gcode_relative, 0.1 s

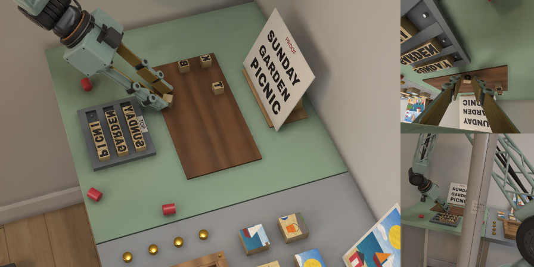R 650 475 38, 61 -37 -70, 51 86 0, 37. Camera 397 -495 1274, 20 55 -81, 94 -33 1

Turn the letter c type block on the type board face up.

G91 G1 X0.1 Y-0.1 Z-0.4 A0.0 B0.0 C0.0 S12.9
